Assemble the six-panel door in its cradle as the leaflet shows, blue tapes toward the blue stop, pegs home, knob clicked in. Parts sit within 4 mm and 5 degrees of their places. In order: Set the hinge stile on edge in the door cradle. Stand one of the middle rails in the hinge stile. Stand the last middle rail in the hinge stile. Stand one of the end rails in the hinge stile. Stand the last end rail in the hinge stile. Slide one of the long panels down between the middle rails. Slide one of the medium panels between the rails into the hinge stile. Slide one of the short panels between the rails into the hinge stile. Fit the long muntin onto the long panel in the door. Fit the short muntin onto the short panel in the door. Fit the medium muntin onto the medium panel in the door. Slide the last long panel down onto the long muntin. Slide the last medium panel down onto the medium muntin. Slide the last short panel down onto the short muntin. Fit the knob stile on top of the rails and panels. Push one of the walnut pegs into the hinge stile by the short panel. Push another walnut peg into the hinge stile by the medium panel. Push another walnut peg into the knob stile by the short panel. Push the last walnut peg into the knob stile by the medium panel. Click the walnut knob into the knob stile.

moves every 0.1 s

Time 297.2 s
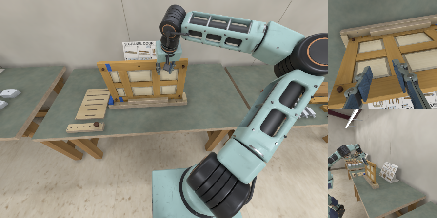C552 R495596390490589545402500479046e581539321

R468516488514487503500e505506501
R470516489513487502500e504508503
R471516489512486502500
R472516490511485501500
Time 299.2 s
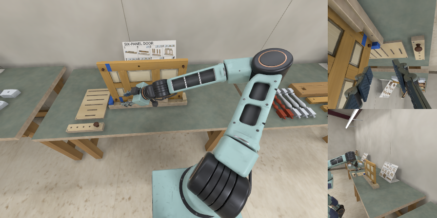C552 R442629370427561531488534407046e573552335

R479515491502482495500e448452502
R479514492502482494500
R479513492502483493500
R479513492501483492500
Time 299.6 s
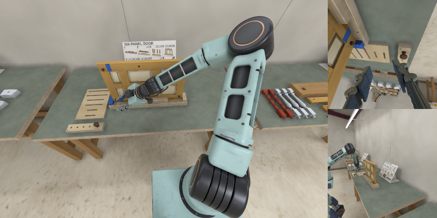C552 R433636366426566513516537408046e549534335

R479513492501483492500
R478513493501483492500
R478514493501483491500
R478513492501484490500
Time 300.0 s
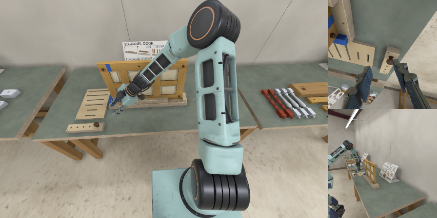C552 R424641363433574496543535417046e521527332

R477513491501484489500
R477514492501485489500
R476514492501485489500
R475513492501486488500
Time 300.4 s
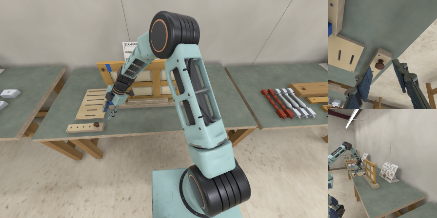C552 R414647360448584482567526431046e500531330

R474512492502486488500
R472512492502487488500
R471512492501487487500
R470511491501488487500
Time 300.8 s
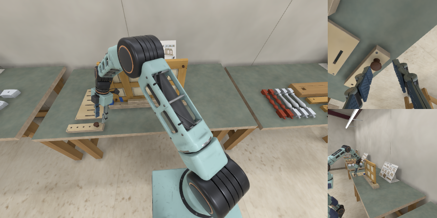C552 R401652356470592474584513447046e479542326

R472510492501489488500
R478507494501492491500
R486505497501496494500
R493502498
